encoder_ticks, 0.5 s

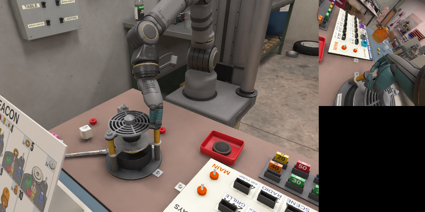R joints -10 9 -4 102 36 45 -62, 496 128 129, 0 0 -100, 67 74 0, 3, tips 15 27 90, 16 48 91, 5 37 54. Torso joints 488. Base. Camera 852 441 470, -65 -55 -52, -64 77 -2
1935,2156,2002,3212,2453,2560,1341,3,15,27,90,16,48,91,5,37,54,488,0,0,2048

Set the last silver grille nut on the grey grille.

1773,2084,1962,3300,1924,2400,2250,0,15,29,89,16,45,89,5,37,55,488,0,0,2048
